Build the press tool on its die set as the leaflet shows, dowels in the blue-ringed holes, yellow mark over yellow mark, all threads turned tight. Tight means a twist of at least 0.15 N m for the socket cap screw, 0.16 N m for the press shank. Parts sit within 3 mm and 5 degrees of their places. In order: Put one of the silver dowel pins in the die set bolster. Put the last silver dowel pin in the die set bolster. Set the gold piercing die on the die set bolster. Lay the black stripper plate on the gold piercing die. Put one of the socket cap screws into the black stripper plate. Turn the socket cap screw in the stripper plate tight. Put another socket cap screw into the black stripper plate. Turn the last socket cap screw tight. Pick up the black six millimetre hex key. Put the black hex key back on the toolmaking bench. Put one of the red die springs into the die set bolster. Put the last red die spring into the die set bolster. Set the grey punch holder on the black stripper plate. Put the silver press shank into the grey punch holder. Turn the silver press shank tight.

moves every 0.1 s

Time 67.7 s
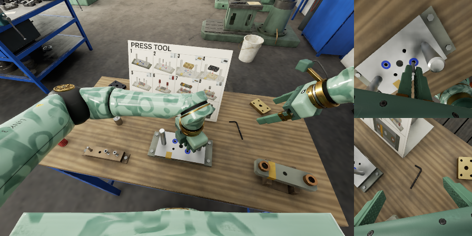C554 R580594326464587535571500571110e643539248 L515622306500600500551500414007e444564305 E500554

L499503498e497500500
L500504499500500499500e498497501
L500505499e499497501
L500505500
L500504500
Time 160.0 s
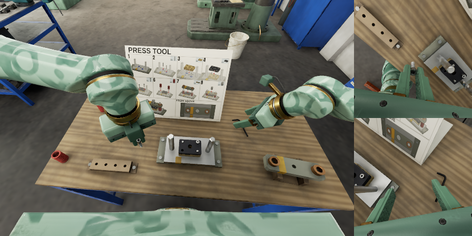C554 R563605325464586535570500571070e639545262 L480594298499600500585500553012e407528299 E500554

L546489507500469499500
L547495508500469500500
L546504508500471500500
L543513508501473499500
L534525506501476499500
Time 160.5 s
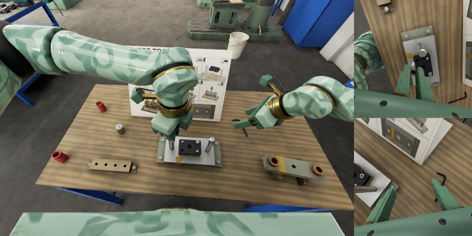C554 R563605325464586535570500571070e639545262 L505596303499600500544501590012e432533309 E500554

L524534504501480499500
L514537503501487499500
L507534501500492499500
L502525500
L500514500501499500500
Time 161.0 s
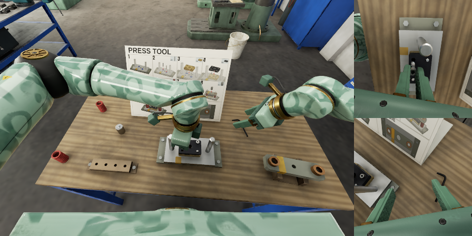C554 R563605325464586535570500571070e639545262 L511612304499600499526501597012e440546309 E500554

L499506500
hold
hold
hold
L499501500
L499503500
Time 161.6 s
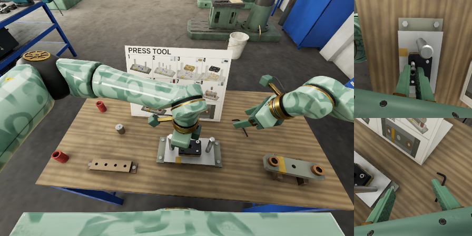C554 R563605325464586535570500571070e639545262 L511614304499600500526500597012e440547309 E500554

L499504500
L499505500
L500505500
L500505500
L500505500
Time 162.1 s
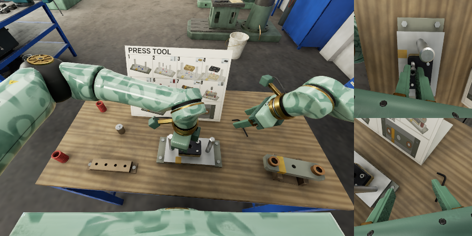C554 R563605325464586535570500571070e639545262 L510617304499600500526500597012e440549309 E500554

L500505499
L500504499
L500504500
L500505500
L500505499
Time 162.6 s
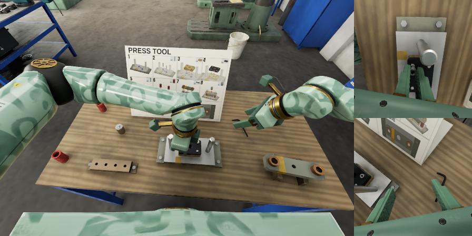C554 R563605325464586535570500571070e639545262 L510620304499600500526500597012e440551309 E500554

L499505499
L499505500
L500505500
L500505500
L500505499
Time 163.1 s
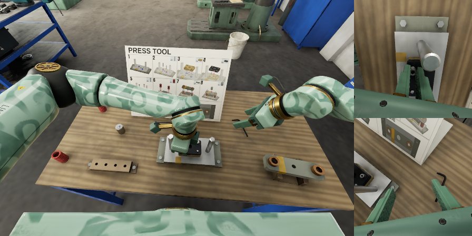C554 R563605325464586535570500571070e639545262 L510623304499600500526500597012e440552308 E500554

L500505499
L499503499
L500499500
hold
hold
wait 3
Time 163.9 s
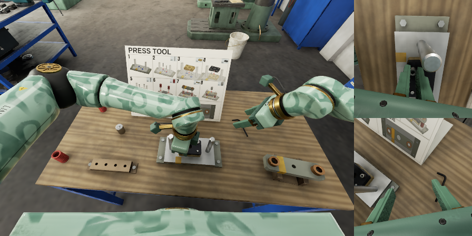C554 R563605325464586535570500571070e639545262 L510623304499600500526500597012e441553308 E500554

L499500499500525500500
L499500499500550501500
L499500500499558501500
L499500500499558501500
L499500500500558501500
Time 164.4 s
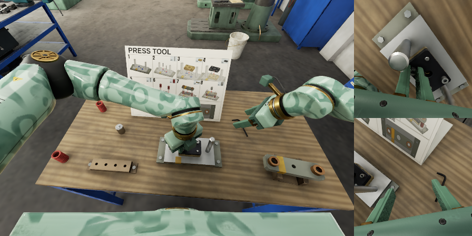C554 R563605325464586535570500571070e639545262 L510623304499600500588501547012e443546310 E500554

L499500500500558501500
L499500500500559501500
L499500500500559501500
L499500500500558501500
L499500500500558501500
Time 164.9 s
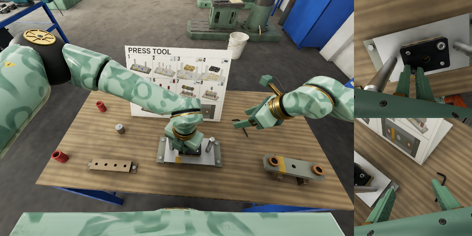C554 R563605325464586535570500571070e639545262 L511623304499600500580501441012e446537310 E500554

L499500500500559501500
L499500500500559501500
L499500500500558501500
L499500500500558501500
L499500500499559501500
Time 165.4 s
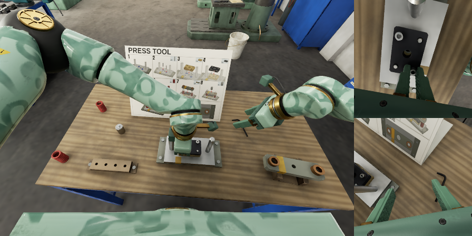C554 R563605325464586535570500571070e639545262 L511623304500600501481501402012e450530310 E500554

L499500499499558501500
L499500499500558501500
L499500499500559501500
L499500499499559501500
L498500499499558501500
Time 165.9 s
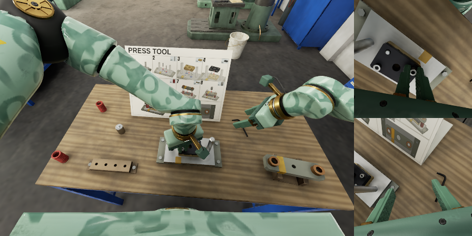C554 R563605325464586535570500571070e639545262 L511623304500600501407500464012e453525309 E500554

L498500499499558501500
L498500499499559501500
L498500499500559501500
L498500499500550501510
L498500499500508501500
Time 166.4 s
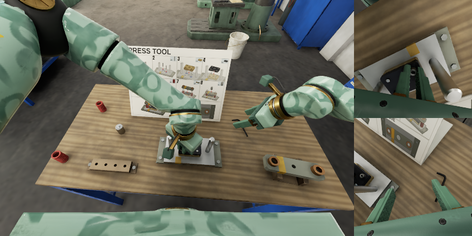C554 R563605325464586535570500571070e639545262 L510624304500600500432500573022e456521308 E500554

L499500500500464501500
L500500500500445500500
L501499500501442500500
L500499499501441500500
L500500500501441500500
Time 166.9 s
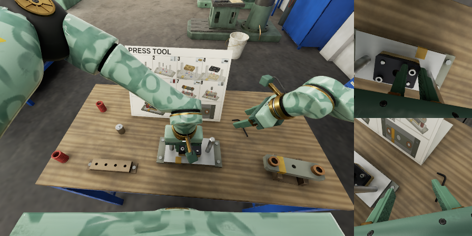C554 R563605325464586535570500571070e639545262 L510623304499600500401499489022e454524309 E500554

L500500500501442500500
L500500500501442499500
L500500499501441499500
L500499499501441500500
L500499499501442500500
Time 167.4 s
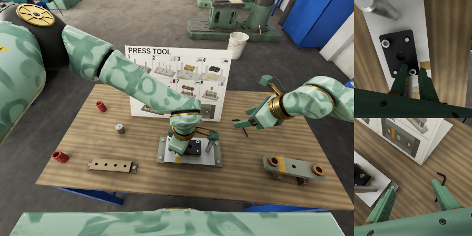C554 R563605325464586535570500571070e639545262 L510623304499600500467500406022e451529310 E500554

L500500500501442499500
L500500500501442499500
L500500500501442500500
L500500499501441500500e497510500
L500500499501441499500
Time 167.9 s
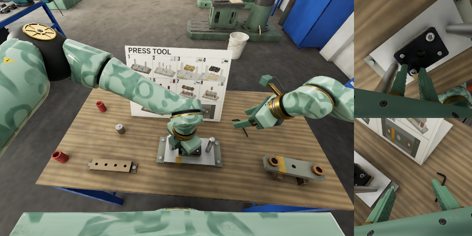C554 R563605325464586535570500571070e639545262 L510624304499600501571501429022e447536310 E500554

L500499500501442499500
L500500500500442500500
L500500500500442500500
L500500499501442500500
L500499499501441500500
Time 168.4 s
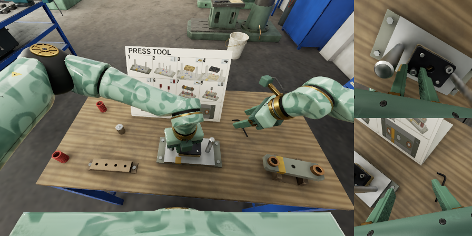C554 R563606326464586535570500571070e639545262 L510624304499600500598501522022e443545310 E500554

L500499500501441499500
L500500500501442499500
L500500499500446500500
L500500499500466500500
hold
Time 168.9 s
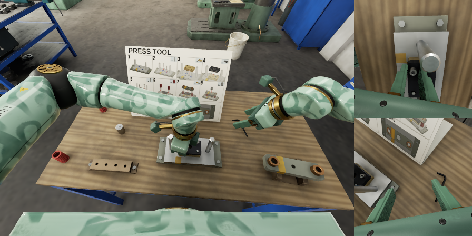C554 R563606326464586535570500571070e639545262 L510624304499600500530501595022e441554308 E500554

hold
hold
L500500500500525500478
L500500500500550500500
L500499499499558501500
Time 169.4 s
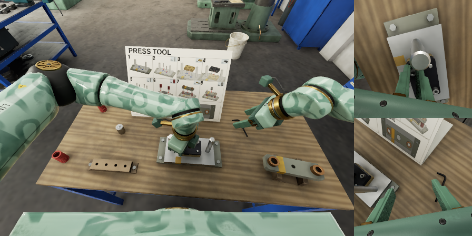C554 R563606326464586535570500571070e639545262 L510624304499600500559500580012e441550309 E500554

L500499499499558501500
L499499499499559500500
L499500499500559500500e507481502
L499500499500558500500
L499500499499558501500
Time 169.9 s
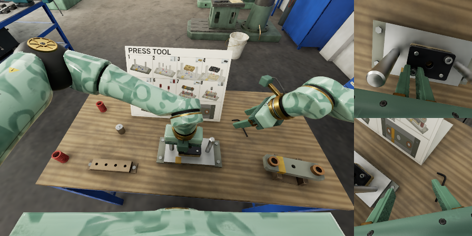C554 R563606325464586535570500571070e639545262 L510624304500600500598500481012e445540310 E500554

L499500499499559501500
L499500499499559500500
L499500499500558500500
L498500499500558500500
L498500499499558501500
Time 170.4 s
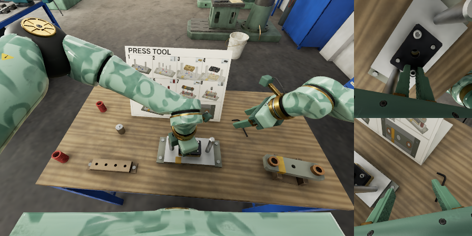C554 R563605325464586535570500571070e639545262 L511624304500600500536500407012e448533310 E500554

L498500499499558501500
L498500499499559501500
L498500499499558501500
L498500499499558501500
L498500500499559501500
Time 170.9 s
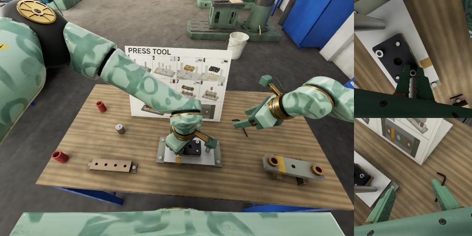C554 R563605326464586535570500571070e639545262 L511624304499600500424499435012e452527309 E500554

L498500500499559501500
L498500500499558501500
L498500500500558501500
L498500500500558501500
L498500500499558501500
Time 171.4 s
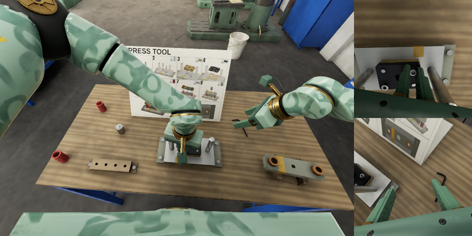C554 R563605326464586535570500571070e638545262 L511624304499600500409499540012e455523308 E500554

L498500500499550501510
L498500500500509501509
L500499500501465500500
L500499499501445500500
L500500499501441500500
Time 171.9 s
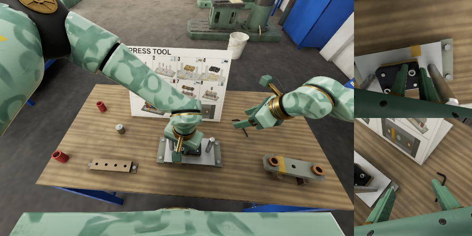C554 R563605325464586535570500571070e639545262 L510624304499600500406499534021e455523308 E500554

L500500500501441500500
L500499500501442500500
L500499500501442500500
L500500499501441499500
L500500499501441499500
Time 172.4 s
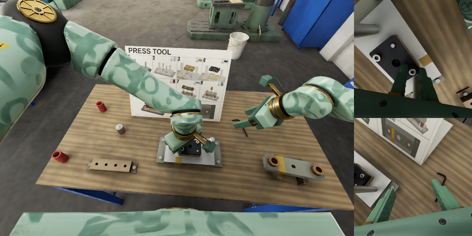C554 R563605326464586535570500571070e639545262 L510624304499600500429499430021e452528309 E500554

L500500500501442500500
L501500500501442500500
L500500500501442500500
L500499499501441500500
L500499499501441500500e494509501
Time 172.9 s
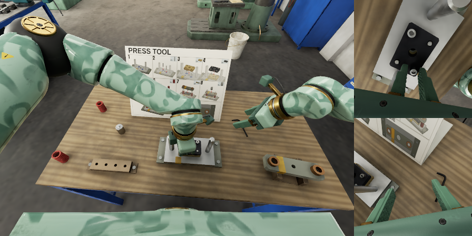C554 R563605326464586535570500571070e639545262 L510624304499600500522500402021e448534310 E500554

L500500500501442499500
L500500500501442500500
L500500499501442500500
L500500499501442500500
L500500500501441500500
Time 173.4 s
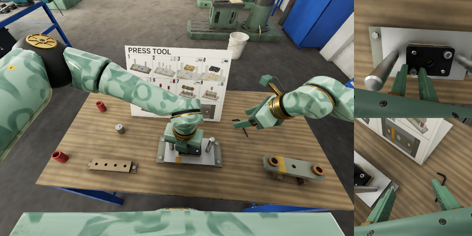C554 R563605325464586535570500571070e639545262 L510624304499600500597501477021e445540310 E500554

L500500500501441500500
L500500499501442499500
L500499499501442499500
L500499500500442500500e496514498
L500500500500446500500
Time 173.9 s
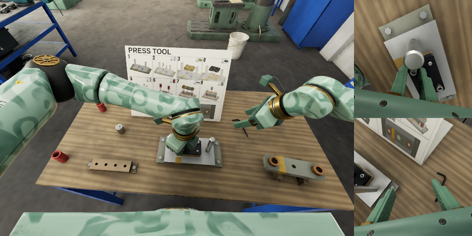C554 R563605325464586535570500571070e639545262 L510624304499600500563500578021e442550309 E500554

L500500500500466500500
L500500499
hold
L500500499500500500500
hold
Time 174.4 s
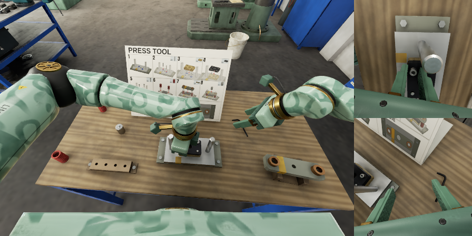C554 R563605325464586535570500571070e639545262 L510624304499600500526501597021e441552309 E500554

hold
L500500500500525500479
L500500500500550500500
L499499499500558500500
L499499499500559500500
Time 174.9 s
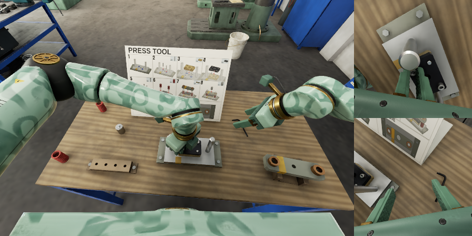C554 R563605325464586535570500571070e639545262 L510624304499600500576500566012e442547309 E500554

L499499499499559500500
L499499499499559501500
L499499499500558501500
L499500499500558500500
L499500499499559500500
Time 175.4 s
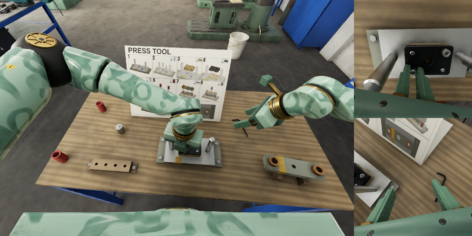C554 R563605325464586535570500571070e639545262 L510624304500600500592500460012e445538310 E500554

L499500499499559500500
L499500499499558500500
L499500499499558500500
L499500499499559500500
L498500499499559501500
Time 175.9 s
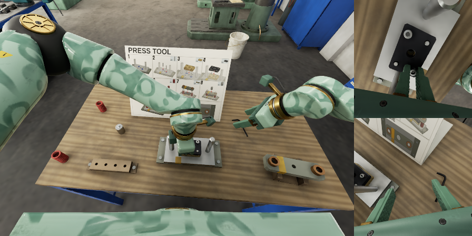C554 R563605325464586535570500571070e639545262 L511624304500600499503499400012e449531310 E500554

L498500499499558501500
L498500499499558500500
L498500499499558500500
L498500499499559501500
L498500499499559501500
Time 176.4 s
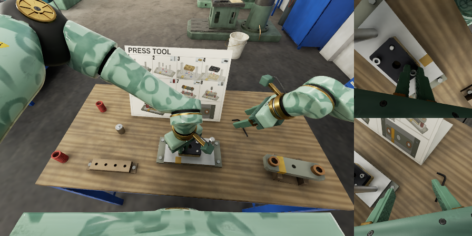C554 R563605325464586535570500571070e639545262 L511624304499600499411499454012e453526309 E500554

L498500499499558501500
L498500499499558501500
L498500499499558501500
L498500499499558501500
L498500499499550501510
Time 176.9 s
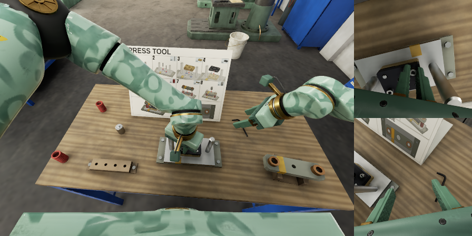C554 R563605325464586535570500571070e639545262 L511624304499600500420499560012e456523308 E500554

L498500499500509501509
L498499500501465500500
L500499500501445500500
L501500500501441500500
L500500499501441500500
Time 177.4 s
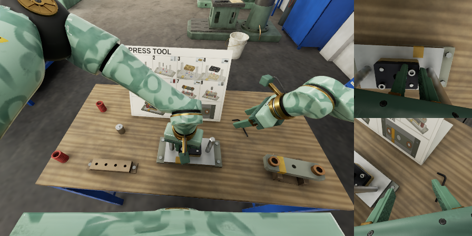C554 R563605325464586535570500571070e639545262 L510624304498600500401498512021e455524308 E500554

L500499499501441500500
L500499500500441500500
L500500500501442500500
L500500500501442500500e496506501
L500500499501441500500
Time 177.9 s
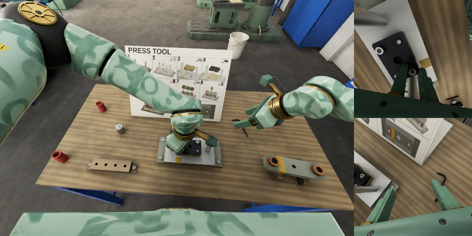C554 R563605325464586535570500571070e639545262 L510624304498600499446498416021e452528309 E500554

L500500499501441500500
L500500500501442500500
L500500500501442500500
L500499500501442500500
L500499499501442500500
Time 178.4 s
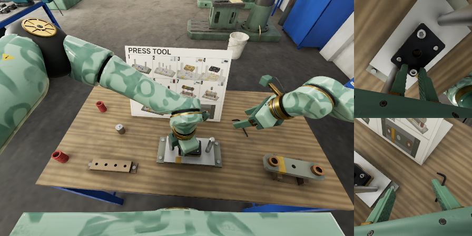C554 R563605325464586535570500571070e639545262 L510624304499600499543499410021e448534310 E500554

L500500499501441500500
L500500500501441500500
L500500500501441500500
L500500500501442500500
L500500499501442500500
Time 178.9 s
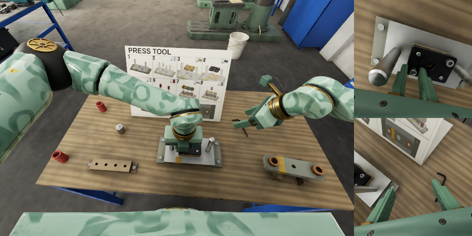C554 R563605325464586535570500571070e639545262 L510624304500600500599500511021e444542310 E500554

L500499499501442500500
L500500500501441500500e497513499
L500500500500441500500
L501499500500446500500
L500500499500467500500
